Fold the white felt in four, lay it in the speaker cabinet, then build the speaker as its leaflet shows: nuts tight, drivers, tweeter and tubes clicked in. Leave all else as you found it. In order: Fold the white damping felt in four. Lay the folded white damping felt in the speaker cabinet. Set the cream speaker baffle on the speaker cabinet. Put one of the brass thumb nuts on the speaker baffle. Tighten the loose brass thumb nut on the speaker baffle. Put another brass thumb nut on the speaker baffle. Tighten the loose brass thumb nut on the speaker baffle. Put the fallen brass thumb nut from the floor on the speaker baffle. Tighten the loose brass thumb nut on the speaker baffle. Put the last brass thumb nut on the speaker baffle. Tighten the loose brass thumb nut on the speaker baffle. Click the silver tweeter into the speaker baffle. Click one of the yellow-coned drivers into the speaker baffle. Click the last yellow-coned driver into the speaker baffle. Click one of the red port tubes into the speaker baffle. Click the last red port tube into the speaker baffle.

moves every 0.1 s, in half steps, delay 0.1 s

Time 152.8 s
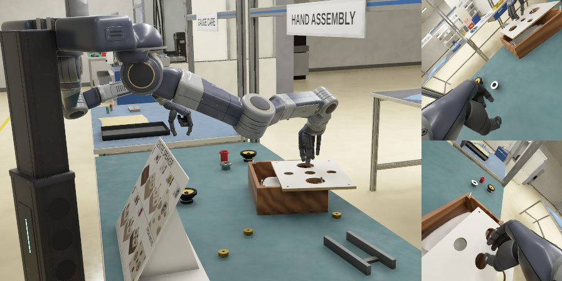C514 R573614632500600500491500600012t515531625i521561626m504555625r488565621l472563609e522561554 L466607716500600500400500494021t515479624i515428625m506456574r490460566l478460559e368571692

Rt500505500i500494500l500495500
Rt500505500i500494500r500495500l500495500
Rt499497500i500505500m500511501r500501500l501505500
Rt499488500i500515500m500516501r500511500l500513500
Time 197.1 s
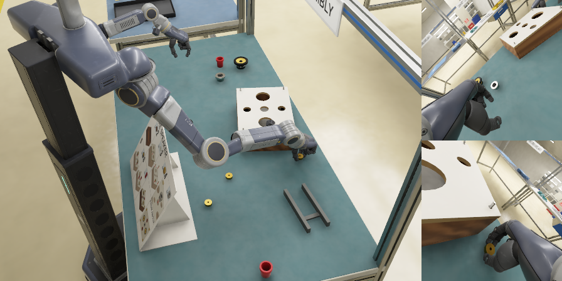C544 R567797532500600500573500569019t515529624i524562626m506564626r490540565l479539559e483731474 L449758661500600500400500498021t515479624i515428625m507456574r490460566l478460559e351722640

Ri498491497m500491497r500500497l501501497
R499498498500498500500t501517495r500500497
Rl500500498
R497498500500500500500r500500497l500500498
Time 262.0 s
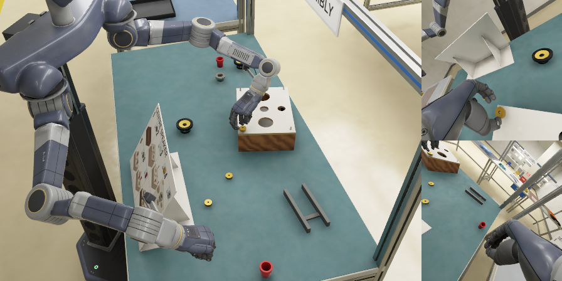C544 R475740394500600500594500534000t515543624i524550625m506551625r490541560l479541555e383706412 L511764546500600500582500557038t515480624i523427625m507427625r490460566l478461559e476699604

L459470423500490500500e506486488
L451486409500490500500e508500474
L451500405500490500500e509508464
L451512405500488500500e508510460
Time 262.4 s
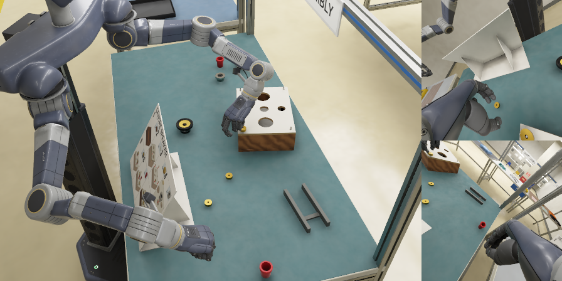C544 R475740394500600500594500534000t515543624i524550625m506551625r490541560l479541555e383706412 L503759530500600500578500563038t515480624i523427625m507427625r490460566l478461559e478697602

L449518406498488501500e507516452
L450524408497490500500e505520449
L450528408499490498500e503520443
L451532409499488498500e502520439
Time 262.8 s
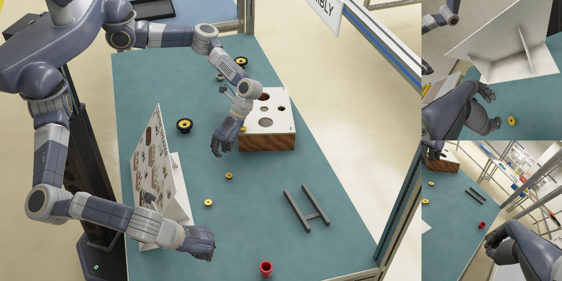C544 R475740394500600500594500534000t515543624i524550625m506551625r490541560l479541555e383706412 L492763508500600500572500569038t515480624i523427625m507427625r490460566l478461559e479700593

L452536411497488500500e498522437
L456544416497490500500e495524432
L457550420500490500500
L465556434
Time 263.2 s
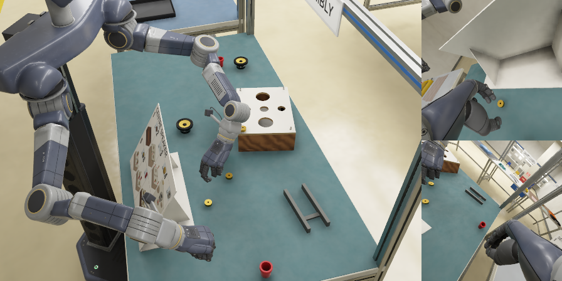C544 R475740394500600500594500534000t515543624i524550625m506551625r490541560l479541555e383706412 L482772489500600500566500575038t515480624i523427625m507427625r490460566l478461559e479704579

L475558452499496498500
L487550475
L494538492
L498520501
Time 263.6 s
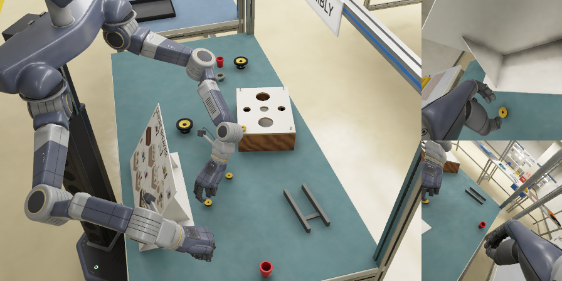C544 R475740394500600500594500534000t515543624i524550625m506551625r490541560l479541555e383706412 L478784479500600501564499577038t515480624i523427625m507427625r490460566l478461559e475711568

L498506504
hold
hold
L500514503
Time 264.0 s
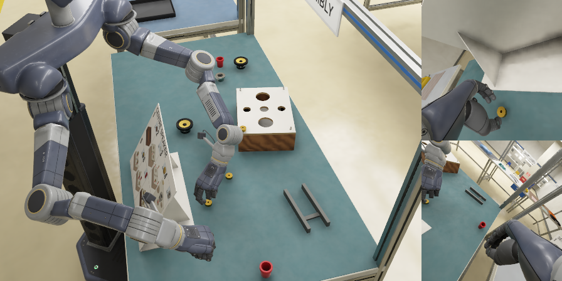C544 R475740394500600500594500534000t515543624i524550625m506551625r490541560l479541555e383706412 L478786479500600500564500577038t515480624i523427625m507427625r490460566l478461559e474713567

L500530503e492510486
L497534502e491512484
L500530503e491514487
L498526504e489514488
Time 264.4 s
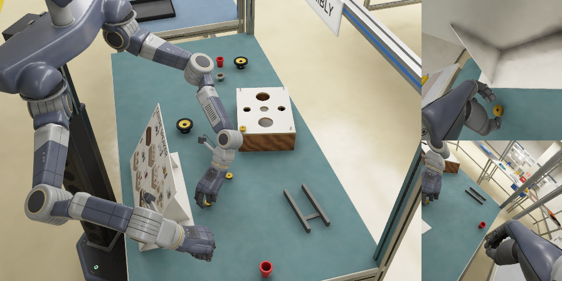C544 R475740394500600500594500534000t515543624i524550625m506551625r490541560l479541555e383706412 L478792479500600500564500577038t515480624i523427625m507427625r490460566l478461559e473714565

L498522504e490512490
L498514504
hold
hold
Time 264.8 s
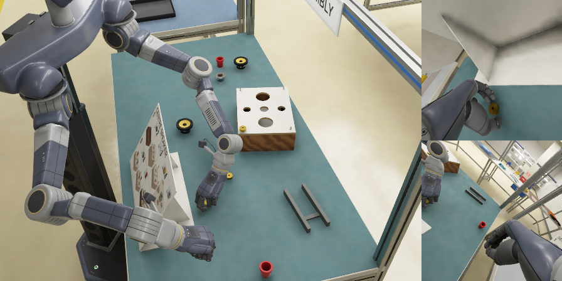C544 R475740394500600500594500534000t515543624i524550625m506551625r490541560l479541555e383707412 L478796479500600500564500577038t515480624i523427625m507427625r490460566l478461559e471717564

Lt500496500i500503500m500504500
Li500504500
Lt500496500i500504500m500504500
L498498501t500496500i500504500m500504500
Li500504500m500504500
Lt500497500i500504500m500504500
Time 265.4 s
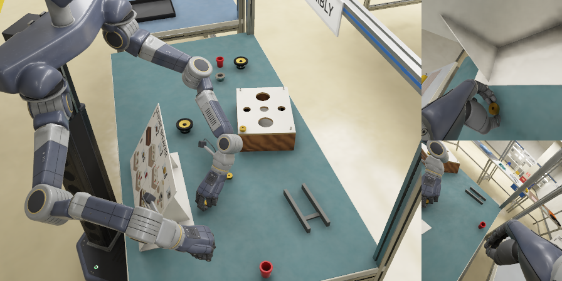C544 R475740394500600500594500534000t515543624i524550625m506551625r490541560l479541555e383706412 L478796479500600500564500577029t515475624i523432625m507431625r490460566l478461559e471717564

Lt500496500i500504500m500504500
Li500504500m500504500
Lt500501500i500504500m500505500
Lt500498500i500501500m500501500
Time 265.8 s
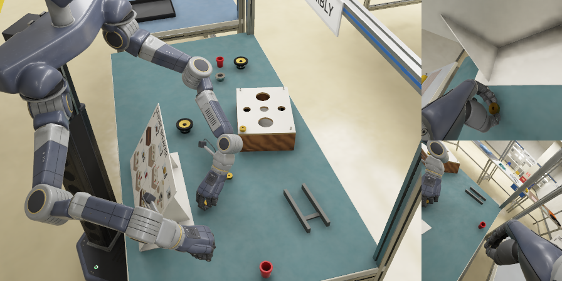C544 R475740394500600500594500534000t515543624i524550625m506551625r490541560l479541555e383706412 L478796479500600500564500577021t515473625i524436625m507436625r490460566l478461559e471717564

Lt501490498i499503499m499503499r500500498l500500499
Lt501482495i499505498m499505497r500500497l501500497
Lt501481495i499507498m499507497
Li499509498m500509497r500500497
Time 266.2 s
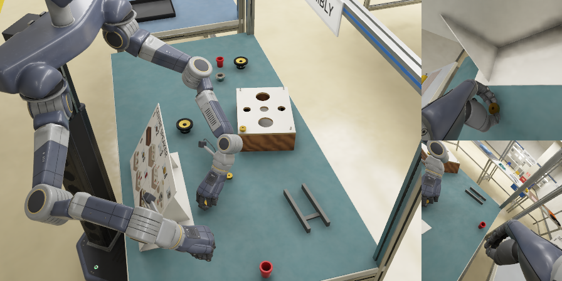C544 R475740394500600500594500534000t515543624i524550625m506551625r490541560l479541555e383706412 L478796479500600500564500577019t515470624i523437625m506436625r490460564l479461557e471717564

Lr500500497l500500498
Lt501484495i499509497m500509496l500500498
Li499508497r500500497l500499498
hold
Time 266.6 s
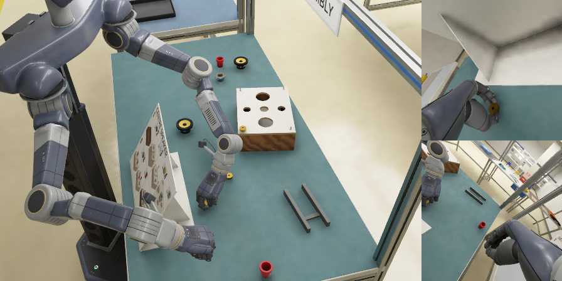C544 R475740394500600500594500534000t515543624i524550625m506551625r490541560l479541555e383706412 L478796479500600500564500577018t515471624i524438625m506437625r490460561l479460555e471717564

Lr500499497l500499498
hold
L500494503
L498476504r499499498l500499498
L499458506500498500500
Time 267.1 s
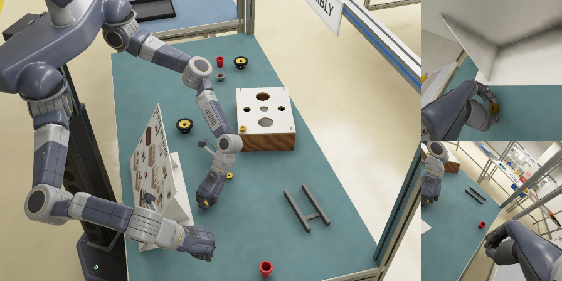C544 R475740394500600500594500534000t515543624i524550625m506551625r490541560l479541555e383706412 L478796479500600500564500577018t515471624i524438625m506437625r490459558l479459553e471717564

L501450509500486500500
L502450513498472501500r500498499e520474547
L504450519498464501500
L503452525500462500500
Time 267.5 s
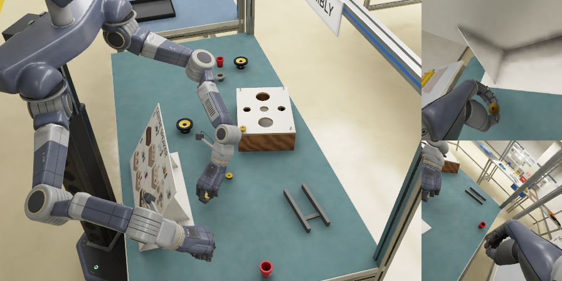C544 R475740394500600500594500534000t515543624i524550625m506551625r490541560l479541555e383706412 L478787480500600500556500583018t515471624i524438625m506437625r490458556l478458551e475712571

L504456529500462500500
L506460532500462500500
L507462537500462500500e512456551
L508466541500464500500e510452547
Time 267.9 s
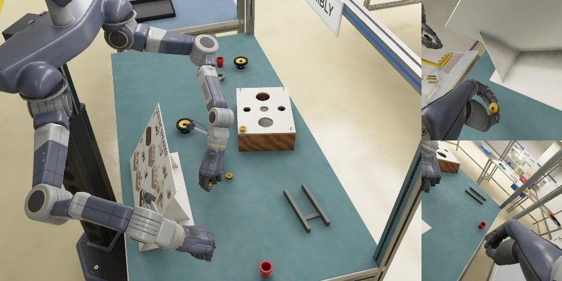C544 R475740394500600500594500534000t515543624i524550625m506551625r490541560l479541555e383706412 L480777486500600500530500595018t515471624i524438625m506437625r490457556l478458551e479705584

L509468543500464500500e507448544
L509468543500462503500
L509470543500462503500
L510472545500462500500
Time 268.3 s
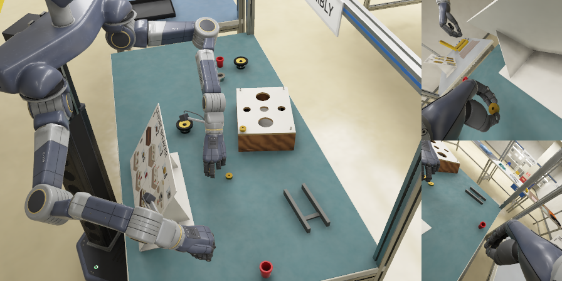C544 R475740394500600500594500534000t515543624i524550625m506551625r490541560l479541555e383707412 L482770495500600500502500600018t515471624i524438625m506437625r490457556l478458551e480694595

L509474546500462500500
L509476546500462500500
L510478547500462500500
L513478548500462500500
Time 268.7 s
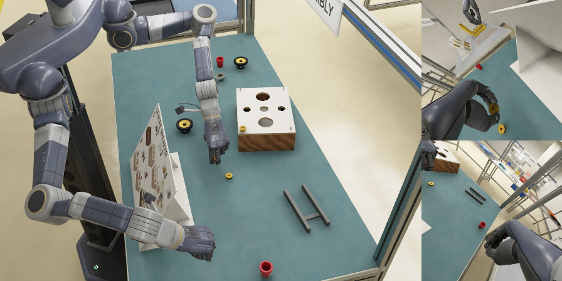C544 R475740394500600500594500534000t515543624i524550625m506551625r490541560l479541555e383707412 L484765504500600500474500597018t515471624i524438625m506437625r490457556l478458551e479686604

L513478548501462502500e485498541
L510480547501462502500e484502536
L510480547500462500500e483504535
L510482547500464500500
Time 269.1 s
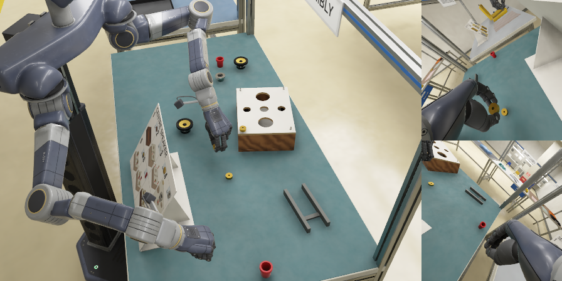C544 R475740394500600500594500534000t515543624i524550625m506551625r490541560l479541555e383707412 L487760514500600500448500585018t515471624i524438625m506437625r490457556l478458551e475686613

L511484549500464500500
L511484549500462500500
L511484549500462500500
L511484549503464500500
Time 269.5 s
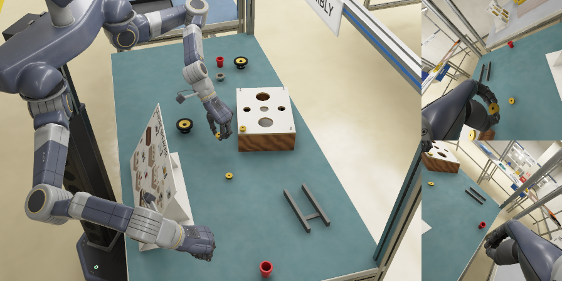C544 R475740394500600500594500534000t515543624i524550625m506551625r490541560l479541555e383707412 L490756525500600499426501567018t515471624i524438625m506437625r490457556l478458551e471688621

L511486549503464500500e489498518
L511486549500462500500e489494515
L512486551500462500500
L512486551500464500500
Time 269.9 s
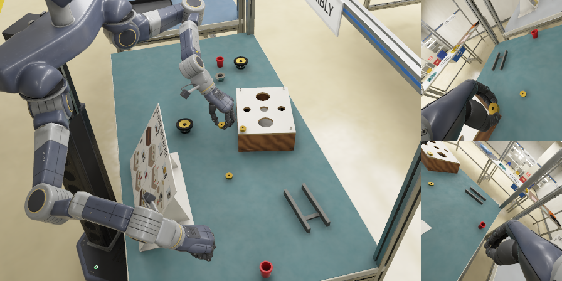C544 R475740394500600500594500534000t515543624i524550625m506551625r490541560l479541555e383706412 L493753535500600500410500543018t515471624i524438625m506437625r490457556l478458551e467688626

L512488551500464500500
L511490549502462499500
L511490549502462499500e495496506
L512490551501464502500
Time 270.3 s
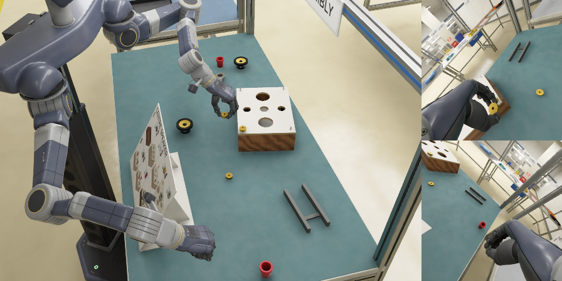C544 R475740394500600500594500534000t515543624i524550625m506551625r490541560l479541555e383707412 L496751546500600499401500516018t515471624i524438625m506437625r490457556l478458551e464689629

L512490551501464502500t502483494m500508497
L510492552500462500500
L510492552500462500500
L512492551500464500500e494498505
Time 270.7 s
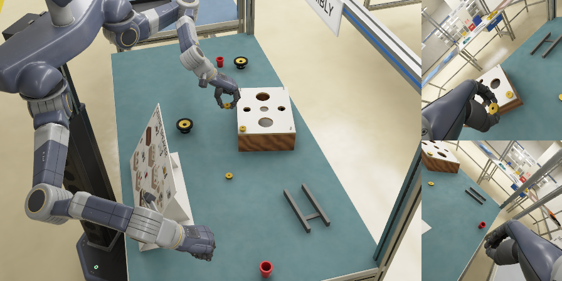C544 R475740394500600500594500534000t515543624i524550625m506551625r490541560l479541555e383706412 L499749557500600500401500488018t515471624i524438625m507437625r490457556l478458551e462689632

L512494551502464499500e495498506
L512494551502462499500e497500502
L511496549500462500500e495502506
L512496551500464500500
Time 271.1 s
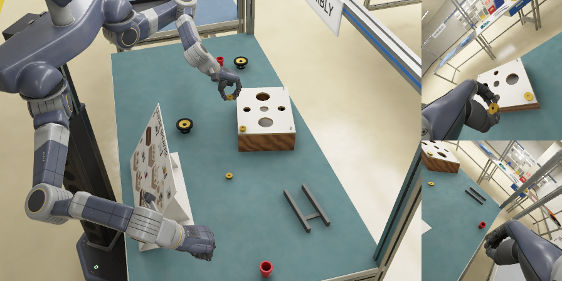C544 R475740394500600500594500534000t515543624i524550625m506551625r490541560l479541555e383706412 L502748568500600500408500461018t515470624i524438625m507437625r490457556l478458551e460689634

L512498551500464500500
L512498551500462500500
L510500552500462500500
L510500552501464502500e497502502
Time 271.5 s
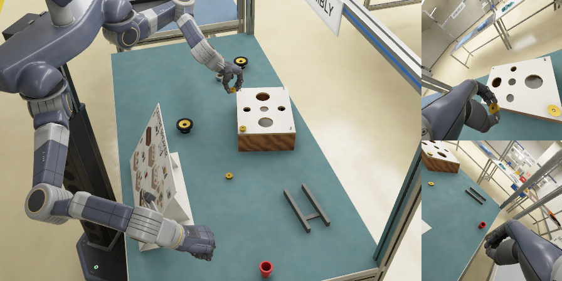C544 R475740394500600500594500534000t515543624i524550625m506551625r490541560l479541555e383706412 L505747579500600499423500437018t515470624i524438625m507437625r490457556l478458551e458691636

L512502551501464502500e498502501
L512504551502462499500e498504501
L511506549500462500500e498506501
L511508549500464500500e500492503
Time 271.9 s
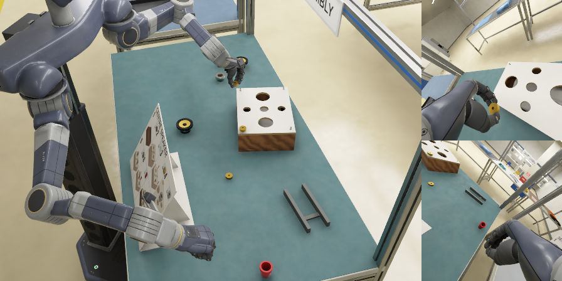C544 R475740394500600500594500534000t515543624i524550625m506551625r490541560l479541555e383706412 L508748590500600500444500417018t515470624i524438625m507437625r490457556l478458551e456692637

L511510549502464499500e504482499
L512512551502464499500e505492496
L513522552500472500500e495506504
L512534553500484500500
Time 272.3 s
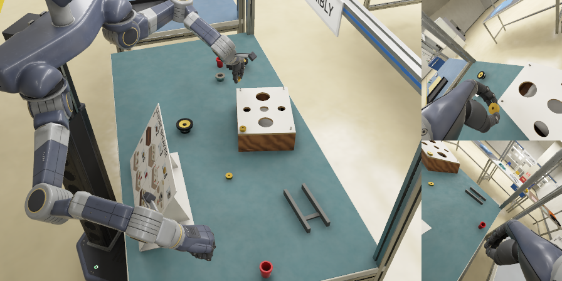C544 R475740394500600500594500534000t515543624i524550625m506551625r490541560l479541555e383706412 L510750600500600500468500405018t515470624i524438625m507437625r490457556l478458551e456690637

L511548549500492500500
L507560540
L504554522
L500540510e499512498
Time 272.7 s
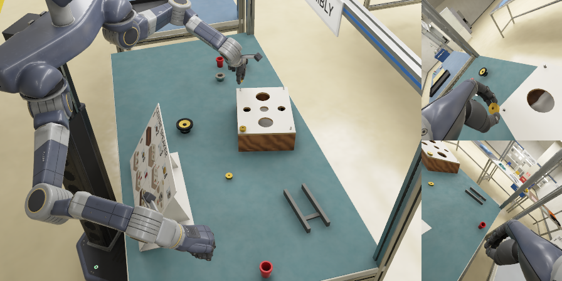C544 R475740394500600500594500534000t515543624i524550625m506551625r490541560l479541555e383706412 L513761611500600500477499403018t515470624i524438625m507437625r490457556l478458551e453695639

L500520503e503502498
Le503500498
hold
hold
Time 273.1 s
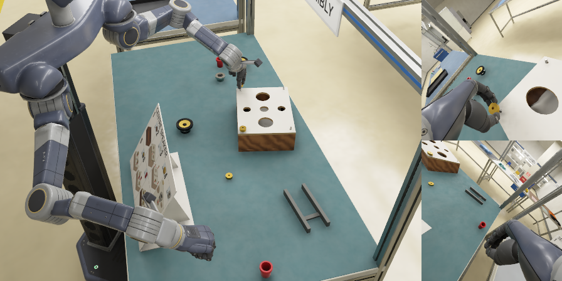C544 R475740394500600500594500534000t515543624i524550625m506551625r490541560l479541555e383707412 L514767612500600500476500403018t515470624i524438625m507437625r490457556l478458551e453697639

L499500498
L499502496
L500504497
L498506501
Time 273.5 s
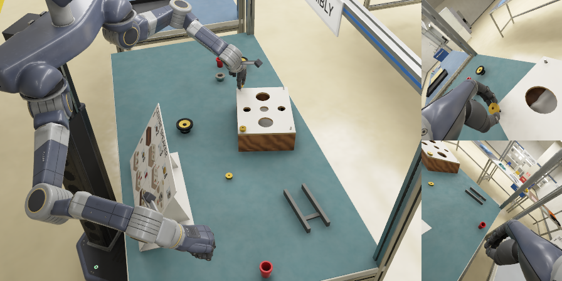C544 R475740394500600500594500534000t515543624i524550625m506551625r490541560l479541555e383706412 L514767611500600500476500403018t515470624i524438625m507437625r490457556l478458551e453697638

L498508501t503483495i498508497
L497508500
L497508500
L498508501
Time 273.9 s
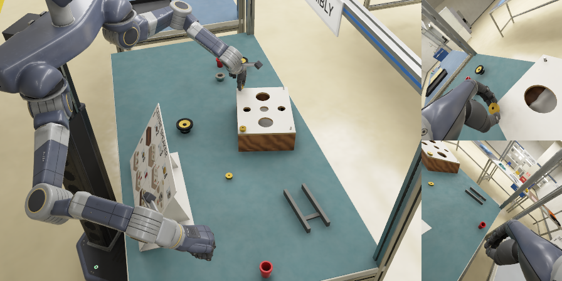C544 R475740394500600500594500534000t515543624i524550625m506551625r490541560l479541555e383706412 L514769611500600500476500403018t516470624i523438625m507437625r490457556l478458551e453698638

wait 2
L497498500
hold
Lt501483496m499509497
hold
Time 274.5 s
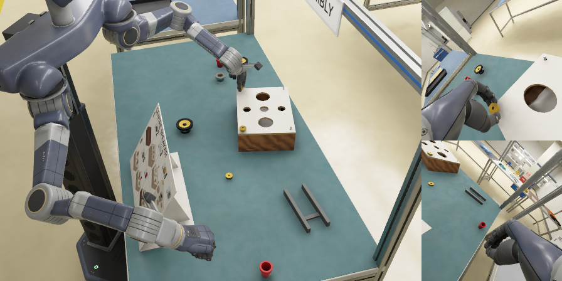C544 R475740394500600500594500534000t515543624i524550625m506551625r490541560l479541555e383706412 L514770611500600500476500403018t516470624i523438625m507437625r490457556l478458551e453699638

L498500501
L498502501
L498504501
L497506500
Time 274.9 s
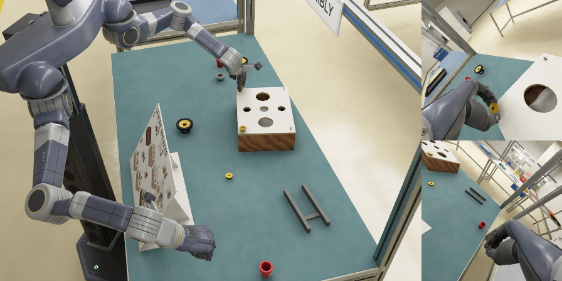C544 R475740394500600500594500534000t515543624i524550625m506551625r490541560l479541555e383706412 L514770611500600500476500403018t516471625i523438625m506437625r490457556l478458551e453699638

L497504500500520500500
L498500501500558500500t500483494i499508498e468476531
L498500501499586498500
L497500500499594498500e440456546
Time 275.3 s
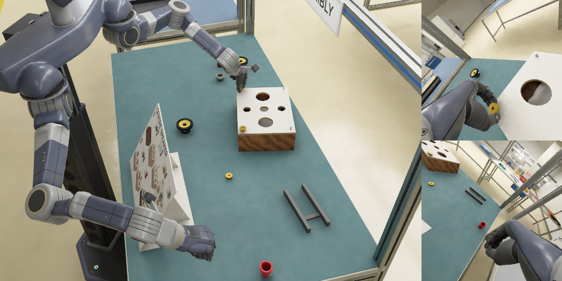C544 R475740394500600500594500534000t515543624i524550625m506551625r490541560l479541555e383706412 L514771611500600500458500409018t516470625i523438625m506437625r490457556l478458551e450697641

L497500500500594500500
L497500500500594500500e442452532
L497500500500594500500e458438523
L496502498500594500500e483420507
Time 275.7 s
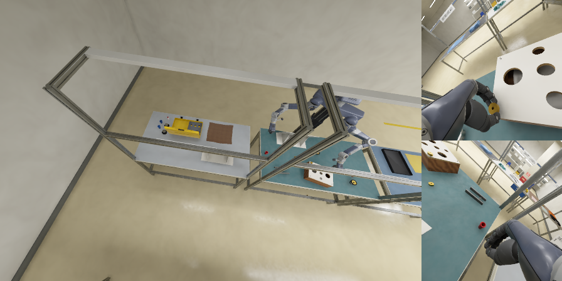C561 R717870483500600500498500400000t515543624i524550625m506551625r490541560l479541555e767837563 L907902371500600500494500600018t516470624i523438625m506437625r490457556l478458551e970818429

L501500503499572502500
L501498503501534503500
L502500501501508503500t499484495m500509496
hold
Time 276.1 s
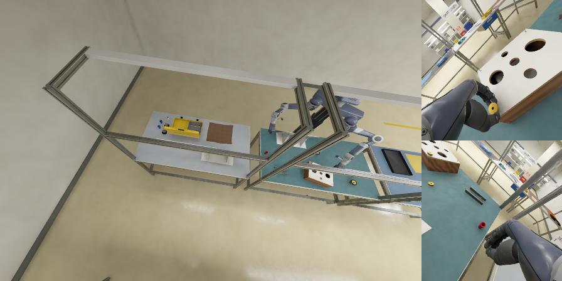C561 R717871483500600500498500400000t515543624i524550625m506551625r490541560l479541555e766838563 L907902371500600500543500590018t516470624i523438625m506437625r490457556l478458551e971804431

hold
L503500502500498500500t500492498i499504499m500505498
L505500503500492500500t501500500i500501500m500501500
L505502503501462498500t500502500i500499500m500499500e513552509
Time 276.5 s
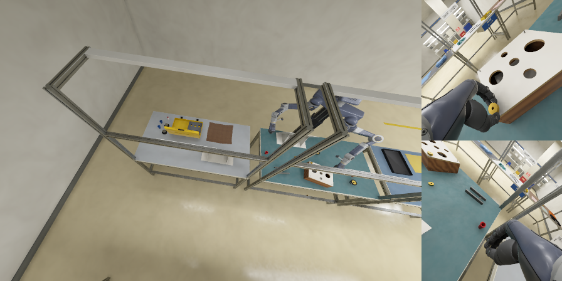C561 R717870483500600500498500400000t515543624i524550625m506551625r490541560l479541555e766838563 L907902371500600500543500590018t515470624i523438625m506437625r490457556l478458551e971804431

Re501502496 L503502502501428498500t500503500i500497500m500498500e506580502
L504500501500410500500t500503500m500498500
L504498501499406502500t500502500e461566468
L502498501500406500500
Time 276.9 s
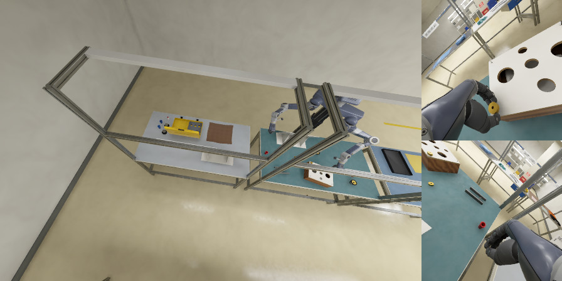C561 R717870484500600500498500400000t515543624i524550625m506551625r490541560l479541555e767838563 L907902371500600501500499600025t515473624i524434626m506433626r490457556l478458551e972818431

L500498500499406497500e433546449
L499500502499406497500i500499500m500499500r500502502l500501502
L499498502500410500500r500502504l500502504e431536459
L501498503500440500500l500501503
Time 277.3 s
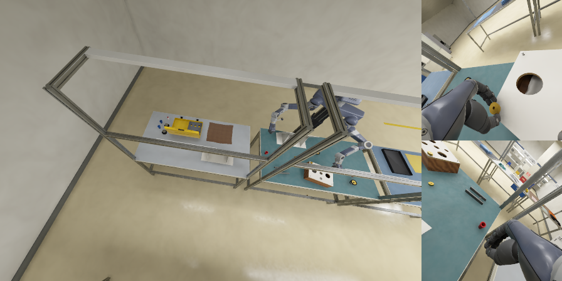C561 R717871483500600500498500400000t515543624i524550625m506551625r490541560l479541555e767838563 L907902371500600500435500576026t515474624i523434626m506433626r490457556l478458551e960829422

Li500499500r500501507l501502503
Lr500501505l501501504
Lr500501504l501501504
L502500501t500497501i500504500m500504500r500500503l500500504
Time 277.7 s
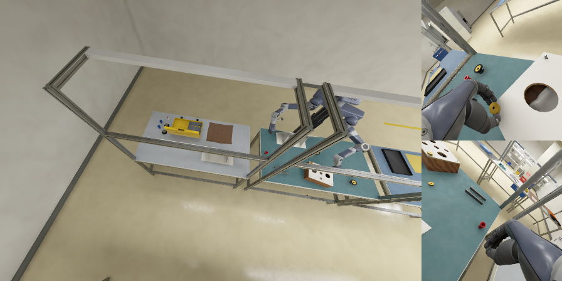C561 R717870483500600500498500400000t515543624i524550625m506551625r490541560l479541555e767838563 L907902371500600500417500556027t515474624i523432626m506432626r490460563l479461556e954832419

Lt500496501i500506500m500506500
Lt500495500m500506500
Lt500499500i500504500m500506500
Lt500500499i500501499
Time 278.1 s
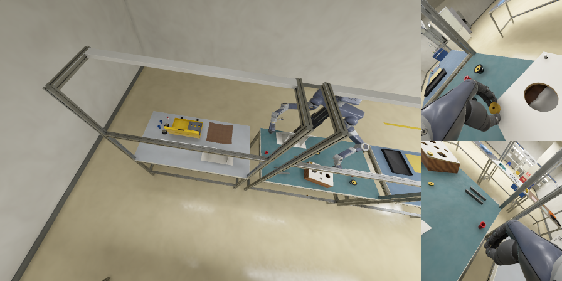C561 R717871483500600500498500400000t515543624i524550625m506551625r490541560l479541555e767838563 L907902371500600500418500557021t515472625i524436626m506437626r490460566l478461560e954832419

Lt501491498i500505499m500503498r500500499l501500499
Lt501483496i499507498m500505497r500500497l501500497
Lt502481495i499509498m499506497
Lm499507497r500500497l501500497
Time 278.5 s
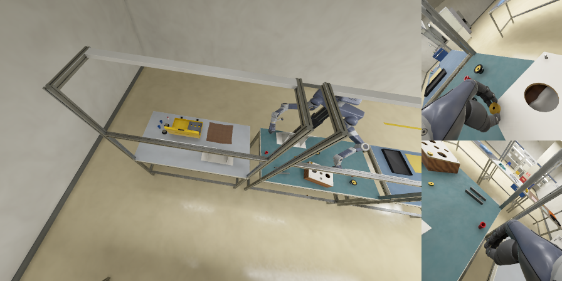C561 R717870483500600500498500400000t515543624i524550625m506551625r490541560l479541555e767838563 L907902371500600500418500557018t515472625i524437626m507439626r490460565l479461559e954832419

Lr500500497l501500497e499530509
Li498509497e497562522
Lt502482495i498510497r500500497l500500498e493574529
Lr500500497l500500498e487574530
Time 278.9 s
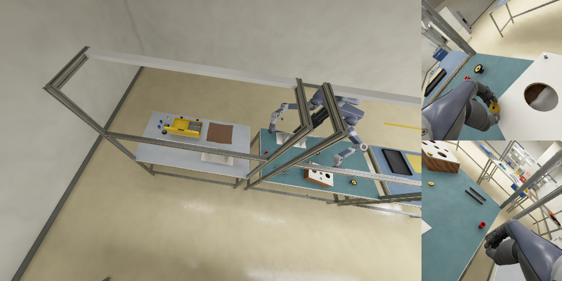C561 R717871483500600500498500400000t515543624i524550625m506551625r490541560l479541555e767838563 L907902371500600500418500557017t515470625i524437626m506439625r490460561l479461555e954838422

Le482572531
Lt503481494r500499497l500499498e476568532
Le472562532
Le468558531
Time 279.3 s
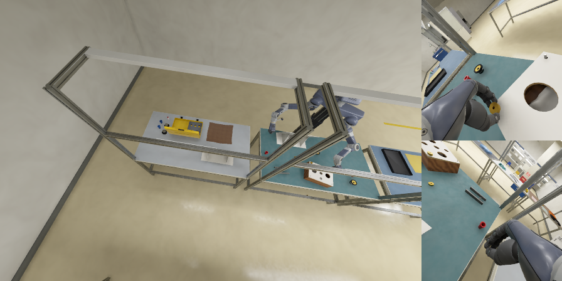C561 R717870483500600500498500400000t515543624i524550625m506551625r490541560l479541555e767838563 L907902371500600500418500557017t514470625i524437626m506439625r490460558l479461553e951854429

Le463556531
Li498511496r499499499l500499499e461552530
Le457546529
Le455542528
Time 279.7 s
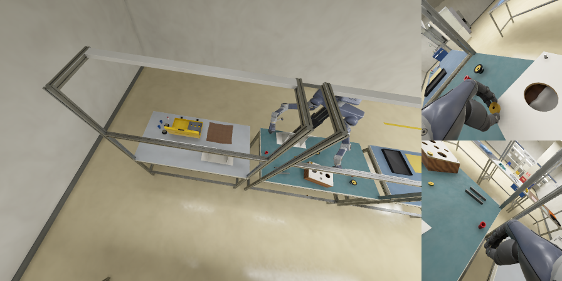C561 R717871484500600500498500400000t515543624i524550625m506551625r490541560l479541555e767838563 L907902371500600500418500557017t514470625i524437626m506439625r490459557l479460552e944866436

Lr500498499l500499500e454538527
Le455532525
L502498501500498500500
hold
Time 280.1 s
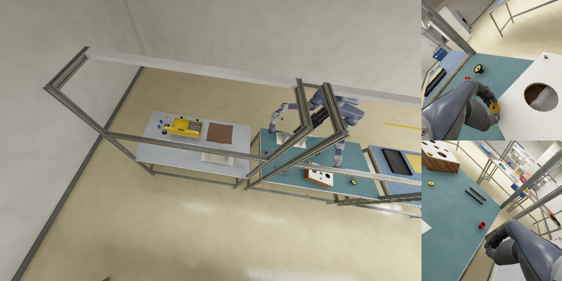C561 R717871483500600500498500400000t515543624i524550625m506551625r490541560l479541555e767838563 L907902371500600500418500557017t514470625i523437626m506439625r490457556l478458551e935875443

hold
L502498501500506500500
L502500501500542500500
L503500502500582500500
